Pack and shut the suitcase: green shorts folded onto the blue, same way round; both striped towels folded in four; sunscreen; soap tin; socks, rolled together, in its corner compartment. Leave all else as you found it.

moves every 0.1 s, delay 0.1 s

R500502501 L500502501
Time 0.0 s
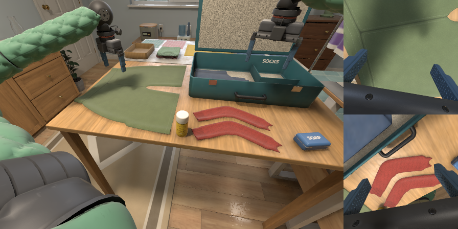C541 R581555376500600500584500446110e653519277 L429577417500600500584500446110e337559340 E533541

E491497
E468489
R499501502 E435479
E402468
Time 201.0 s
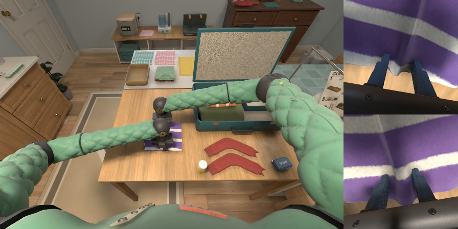C552 R482704377500600501400500496039e591599354 L483704342500600500600500503038e362642303 E500552

hold
L498505500500500500490
hold
L498504500499500500503
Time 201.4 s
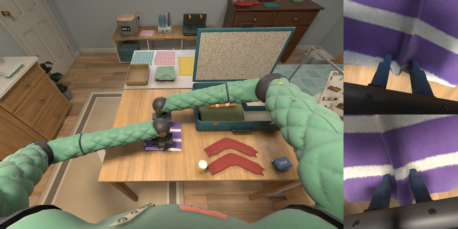C552 R481704377500600501400500496032e591599354 L483704342500600500600500503032e362642303 E500552

R500504501500500500493 L499504500499500500494
hold
hold
hold
hold
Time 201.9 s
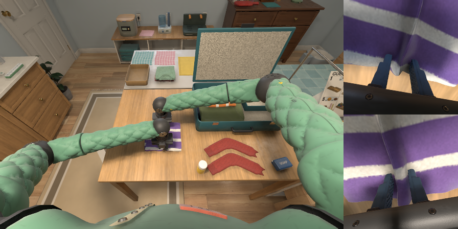C552 R482704377500600501400500496026e591599354 L483704342500600500600500503031e362642303 E500552

hold
hold
hold
R500504501500500500492 L498504500500500500490
L498504500500500500490
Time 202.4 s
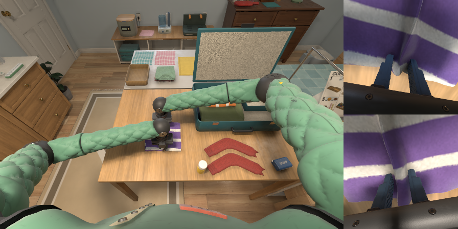C552 R481704377500600501400500496026e591599354 L483704342500600500600500503027e362642303 E500552

hold
hold
R500504501499500499490 L498505500499500500493
R500504501499500499491
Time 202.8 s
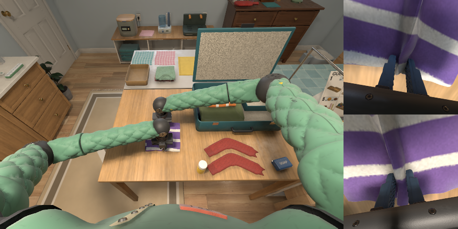C552 R481704377500600501400500496019e591599354 L483704342500600500600500503018e362642303 E500552

hold
hold
R500504501500500500493 L499505500500500500492
R500504501500500500493
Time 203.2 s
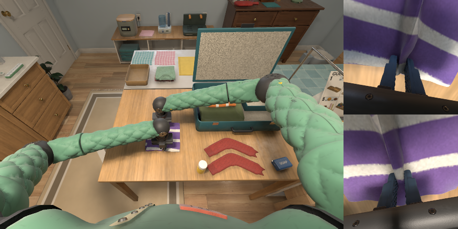C552 R481704377500600500400500496014e591600354 L483704342500600500600500503015e362642303 E500552

R500504501500500499493
hold
R500504501500500500494 L498505500499500500494
R501504501500500500494
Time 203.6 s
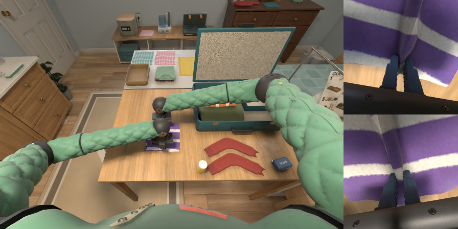C552 R481704377500600500400500496012e591600354 L483704342500600500600500503011e362642303 E500552

L499506500500500500495
L499505500500500500495
L499505500499500500495
hold
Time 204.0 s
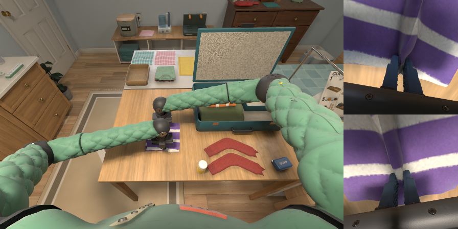C552 R482704377500600500400500496011e591600354 L483704342500600500600500503010e362642303 E500552

hold
hold
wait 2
R500492501 L498494500
R500481501 L498483500
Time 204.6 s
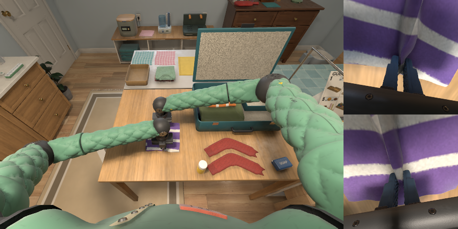C552 R482704377500600500400500496011e591600354 L483704342500600500600500503010e363642304 E500552

R500475502 L499476500
R500472501 L499472501500500500500
R500469501 L499469501500501500500e505492515
R500469501500501500500e515479502 L499469501e506491516
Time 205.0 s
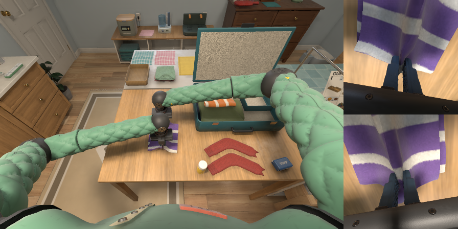C552 R482692377500600500400500497011e594594354 L483692341500600500600500503009e361639305 E500552

R501468502500502500500 L500468502500501500500e508492516
R501466503 L500466502500502500500
R502466503500502499500 L500466503499502500500
R504464503499503499500 L500464503499503500500
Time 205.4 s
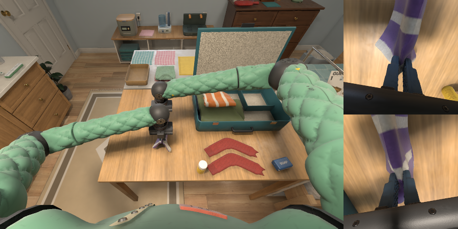C552 R483676377500600501400500499011e597585356 L483676342500600500600500501009e360634309 E500552

R508464505499505500500 L502464505500505500500
R511465506500506500500 L504465506500507500500
R519471510500510500500e529480492 L507471511499510501500e517481530
R527477513500514500500 L510477515499514500500e516468538
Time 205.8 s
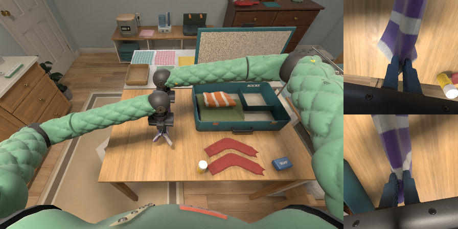C552 R487660379500600501400500507010e603577356 L485660344500600500600500492009e362629316 E500552

R533482515500516500500 L513482518500516500500e519471536
R535485514499516500500 L514485519500517500500e523482529
R536486514499517500500 L516486520499518500500
R537488514500518499500 L516488522500518500500
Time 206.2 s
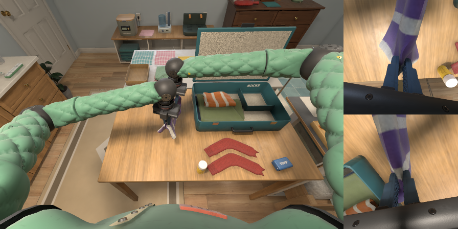C552 R502652385500600500405500531010e615571351 L491652351500600500595500468009e366618328 E500552

R537491513500518499500 L517491522500518499500
R537491512500518499500 L517492522500518499500
R537492511500517500500 L519493522500518500500
R538494509501517500500e536494475 L520494522501518500500
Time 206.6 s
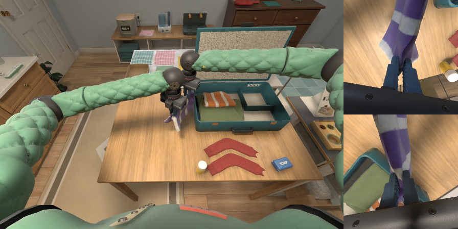C552 R518647390500600500417500556009e626568344 L499648360500600499583500444009e372612335 E500552

R540496508501518499500e536493474 L523496521500518500500
R541498507500518499500e536496472 L525498521500518499500
R541500505500517500500e536498470 L526500520501517499500
R540500503500517500500 L527501520501517500500
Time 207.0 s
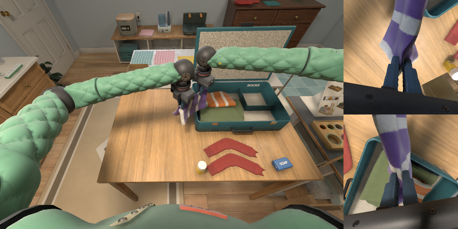C552 R536646394500600500435500576008e637566335 L509646370500600499565499424009e382608342 E500552

R540500502500517499500 L528501519500517500500
R540501501500516499500 L529501518500516499500
R539501501500516500500 L530501518501516499500
R537501501501515500500 L530502517501515500500
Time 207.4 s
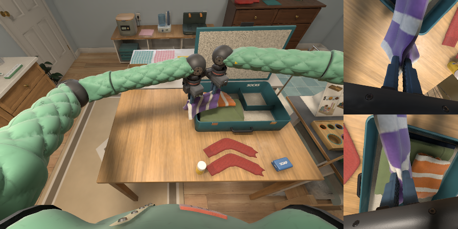C552 R553646395500600500455500589008e647565325 L522647379500600499545499410009e394604348 E500552

R537501501501515499500e527498469 L531501518501515500500e553488516
R536501501500514499500e524497471 L530502518500514500500e553489514
R533501503500513500500e521499473 L528502517500513499500e551492511
R531502503500512500500 L528503517501512499500e553494509
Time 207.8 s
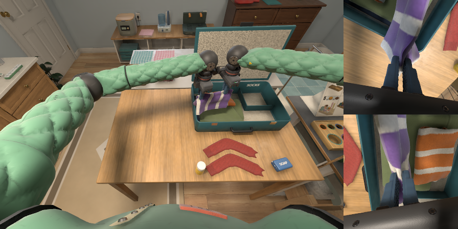C552 R569647395500600500475500597008e655564315 L535648387499600499524499403009e407600353 E500552

R529502504500511499500 L527503517501511500500e555492508
R527503505500510499500 L526504516501510500500e555492507
R523505506500508500500 L522506516501508499500
R520508507500507500500 L519509516500506499500
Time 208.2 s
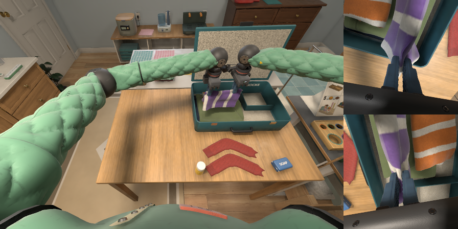C552 R582648398500600500491500600008e659563308 L547649394500600499508499400009e420597355 E500552

R516513508500506499500 L515513515500505500500
R512516508500505499500 L512516512501505500500
R506511504 L506511507
hold
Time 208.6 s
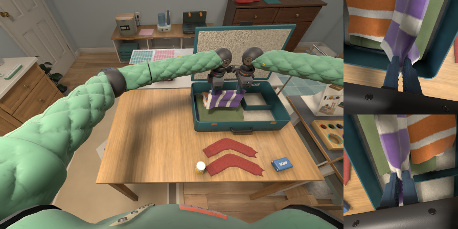C552 R589654401501600500499500600008e659565306 L553655401500600499501499400009e429597355 E500552

L497500498
hold
hold
hold
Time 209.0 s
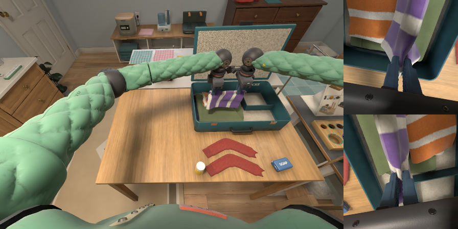C553 R588654401501600500499500600008e659565305 L553655400500600500501500400009e428597354 E500552

R498500499 L499500499
R498499499 L499500499
R498499499 L499500499
hold
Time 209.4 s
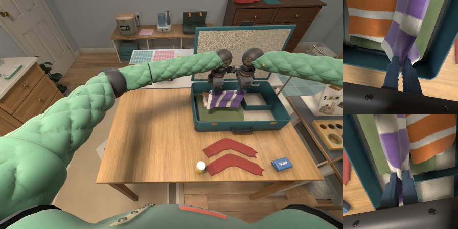C552 R589653401501600500499500600008e660565306 L553654401500600500501500400009e430597355 E500552

hold
hold
hold
hold
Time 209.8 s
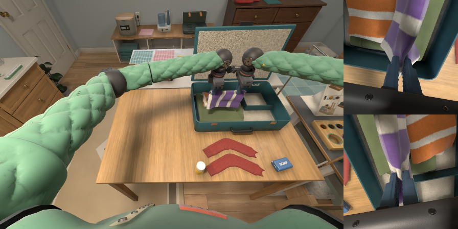C552 R589654401501600500499500600008e660565306 L553654400500600500501500400009e429597355 E500552

hold
L498500498
hold
R498502499504501501500 L499502499504501500500
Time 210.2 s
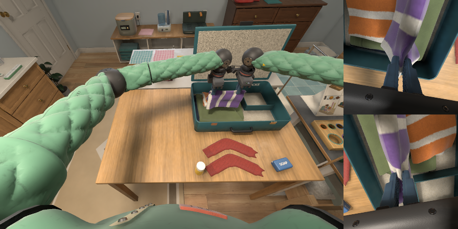C552 R588654401501600500499500600008e660565306 L553654400500600500501500400009e428597355 E500552

R499505499509500501500 L499505499509501500500
R499507498512500500500 L499507498512501500500
R498507499513500500500 L499508499513500500500
R499509499514500500500 L499509500515500500500
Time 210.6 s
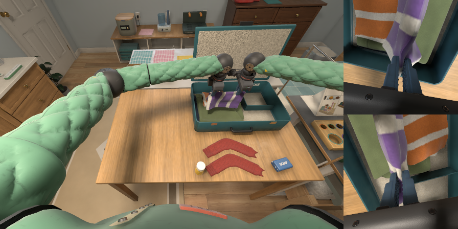C552 R588656401500599514499486599008e662566302 L553656400500599513500513401008e427597355 E500552

R498509500515500500500e513505477 L498509500516500500500
R498509500516500500500e513506476 L498509500516500500500
R498509499516500500500e512508476 L499509500516500500500
R499510499516500500500e512508476 L499510499516500500500
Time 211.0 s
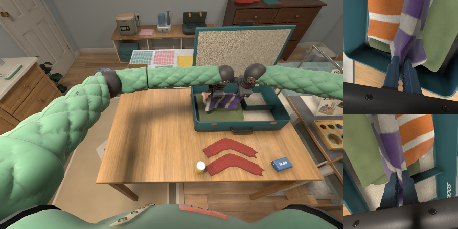C552 R589660402500593536499464593008e666569296 L553660401500593536500536407008e425598355 E500552

R499509499515500500500e511508477 L499509499515500500500
R498508499513500500500e509508480 L499508500513500500500
R499507499512500500500 L499506500511500500500
R499505499508500500500 L499505499507500500500
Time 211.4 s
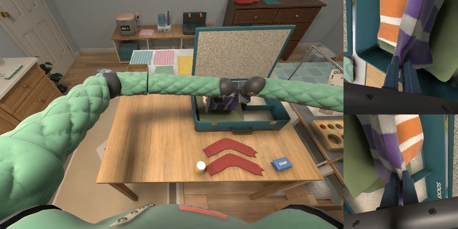C552 R589663402500584555499445584008e669572291 L554664401500584555500555416008e425598356 E500552

hold
L498500500501500500500
L498500500
hold
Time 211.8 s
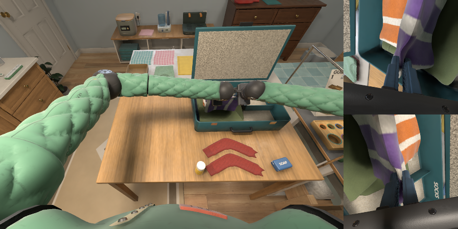C552 R589664402500581559499441581008e670574289 L554665401500581558500558419008e425599355 E500552

hold
hold
R499501499
R499501499
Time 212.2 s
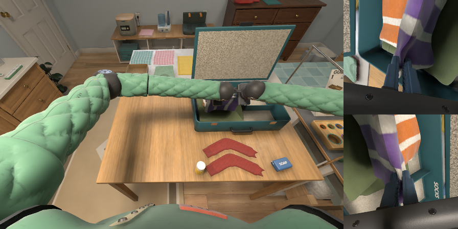C552 R589664402500581559499441581008e670574289 L554665401500581558500558419008e425599355 E500552

hold
hold
hold
hold
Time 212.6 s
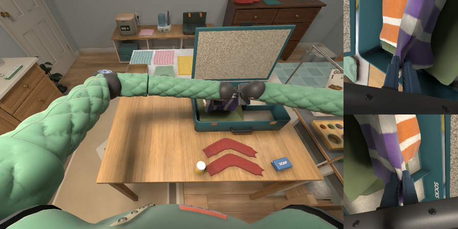C552 R589664402500581559499441581008e670574289 L554665401500581558500558419008e425599355 E500552

hold
hold
hold
hold
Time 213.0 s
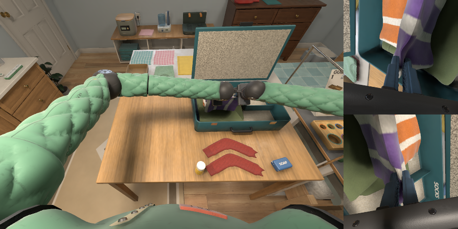C552 R589664402500581559499441581008e670574289 L554665401500581558500558419008e425599355 E500552

hold
hold
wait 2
R498496504502500500500 L498497504502500500500
R498493509503500500500 L498494509503500500500e525495502
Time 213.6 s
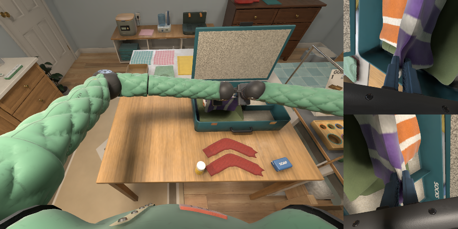C552 R589664402500581559499441581008e670574289 L554665401500581558500558419008e425599355 E500552

R498492512503500500500 L498492512503500500500e525493503
R499493513503500500500 L499493513503500500500
R499494513503500500500 L499495514503500500500
R499495514503500500500 L499495515503500500500
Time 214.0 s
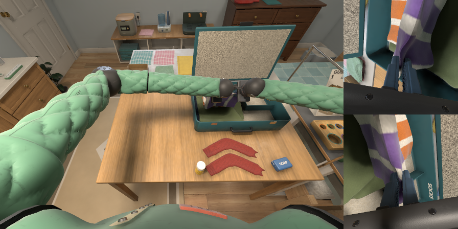C552 R589661407500579562499438579008e669574290 L554661406500579561500561421008e425596357 E500552

R498497517503500500500e499499502 L498497517503499500500
R498499519503500500500 L498499519503499500500
R498500521503500499500 L498501521503500500500
R498502521 L498502522
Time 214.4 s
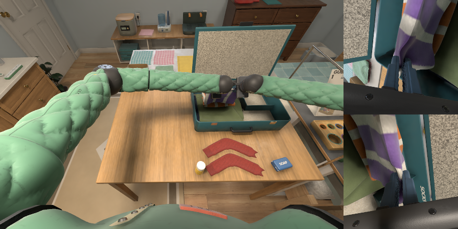C552 R589659415499576565499435576008e667574294 L554660414499577564501564423008e426594357 E500552

R498502519502500500500 L498502518502500500500
R498503513502500500500 L498504512503500499500e528501499
R499508503503500500500 L498509503503500499500
R498513493503500500500 L498513493503500500500
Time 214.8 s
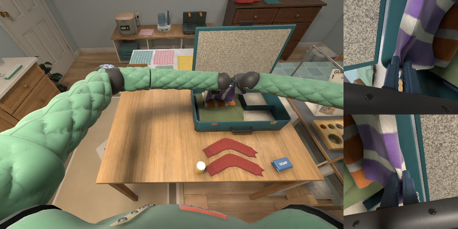C552 R589661422500575566499434575008e664576298 L553662422499575566501566425008e428594356 E500552

R498512485e507515482 L498512485
R498507482e508512481 L499507482
R498506479e509510479 L498505480
R499505479e510511476 L498506478
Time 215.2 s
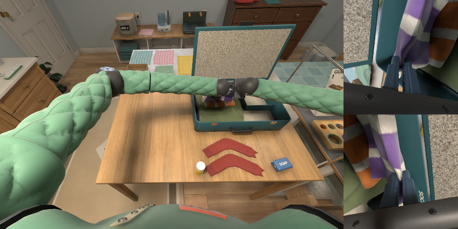C552 R588665417499573568499432573008e665581293 L553666417499573568501568427008e427597355 E500552

R498506480e509508478 L498507480
R499508481e508508479 L499508482
R499508484e507510479 L499508485499500500500
R500509485499500500500 L500509484
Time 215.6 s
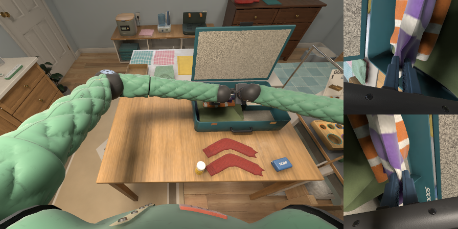C552 R589667410499573568499432573008e668585288 L553668409500573568501568427008e427599355 E500552

R500508486 L499508486
R499508486e507502483 L499508487
R499508486e506506482 L498508487
R499507489e506505483 L499506488499500500500
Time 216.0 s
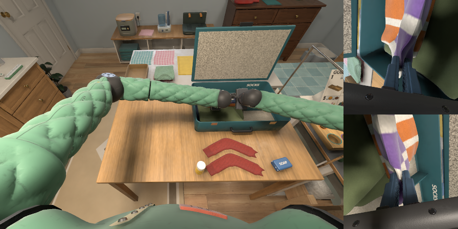C552 R589671404499574567499433574008e670588283 L554672403500574567501567426008e427602355 E500552

R499503493e505501487 L498503493
L498501497
R498500499
hold
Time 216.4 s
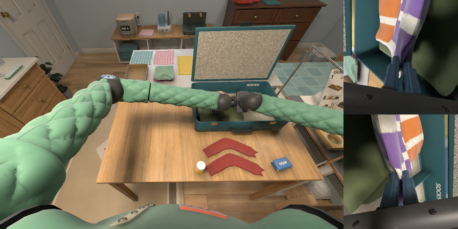C552 R589673401499574567499433574008e670590280 L554673400500575566501566425008e426603354 E500552

hold
hold
hold
hold
R499503495499500500500 L498503495
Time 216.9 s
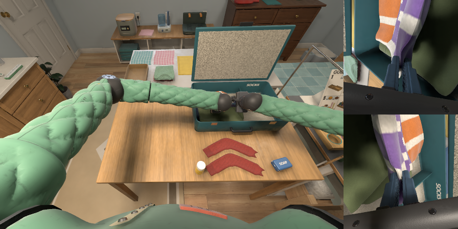C552 R589673401499574567499433574008e670590281 L554673400500575566501566425008e427603354 E500552

R498505490498500500500 L498506490499500500500
R498507487497500500500 L498508487497500500500
R499509485497500499500 L498508486497500500500
R499510485497500499500 L499509485497500500500e523506497
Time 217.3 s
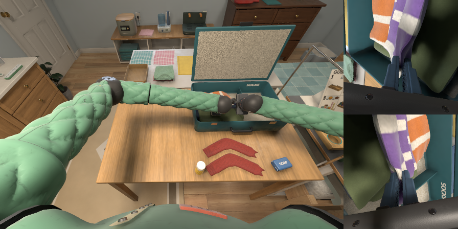C552 R589675397499576565499435576008e670590279 L554676396500577564501564423008e426605353 E500552

R498510485497500500500 L499511485497500500500e524506497
R499511486496500500500 L499512485496500500500
R499512486494500500500 L498512485494500501500
R499512487493500500500 L498512487494500501500
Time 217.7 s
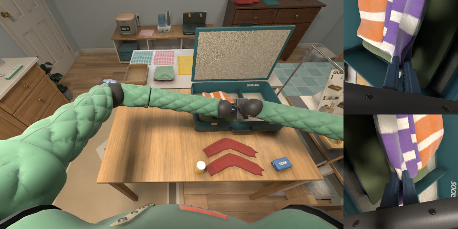C552 R590680391500580561499439580008e671590278 L554680390500580560500560420008e426608353 E500552

R499512488494500500500 L499512489494499500500
R499511489495500500500 L499511490494499500500
R499510490495500499500 L499509491495500500500
L499505494
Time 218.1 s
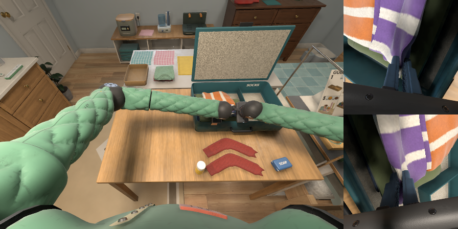C552 R590685386499584554499446584008e671591278 L554685386499585552501553415008e427611351 E500552

L498502498
R498500498499500500500
hold
R499500499
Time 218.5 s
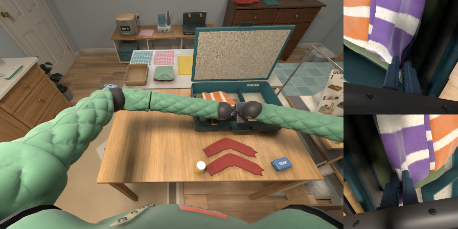C552 R589685385500585552499448585008e671591278 L554686385499586552501552414008e427612350 E500552

hold
R499501499500500500514 L499500499499500500514
hold
L498501499500500500500
hold
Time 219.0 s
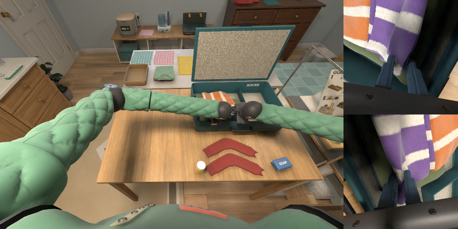C552 R590685385500585552499448585021e671591278 L554686385500586551501551414022e427612351 E500552

R498500499499500500507 L499501499500500500507
hold
R498499499 L499499499
R498494498498500500500 L499493498498500500500
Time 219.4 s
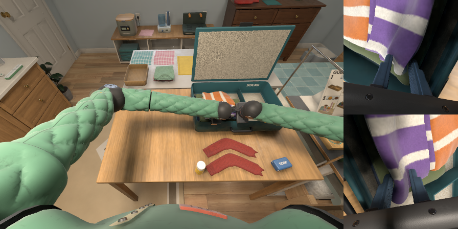C552 R590685385500586551499449586029e671591278 L554686385499586551500551414029e427612350 E500552

R499487496495500500500 L499487496495500500500
R499481494492500500500e507481497 L498481495492500500500
R498477494491500500505 L498478494491500499505
R498473494490500499500 L499474494490500499500e518489505
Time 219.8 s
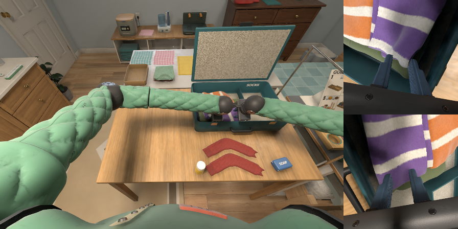C552 R590679384499590544499456590029e672587279 L554679383500590543501543410029e425610351 E500552

R498472493489500499508 L499472493489500500505
R497470493489500500500 L499470493489500500500
R497469493488500500506 L499469493489500500506
R498470493488500500500 L499470493489500500500
